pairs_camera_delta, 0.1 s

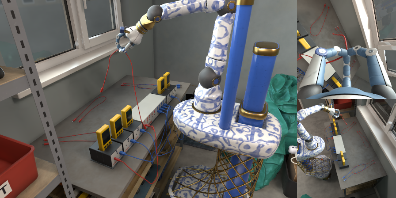R -145 -248 1044, -70 50 51, -7 -76 64, 0, tips 0 -6 132, 7 5 135, -5 4 131. Base. Camera 1501, -4 -88 -47

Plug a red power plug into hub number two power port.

position x=+30 y=-32 z=-36 rotation rx=+1.2 ry=-1.0 rz=+2.8 grip=+19 thumb thumb_x=+0 thumb_y=+18 thumb_z=-17 index index_x=-26 index_y=-16 index_z=-31 middle middle_x=+22 middle_y=-13 middle_z=-23 | base forward=+0 left=+0 turn_left=+0.0
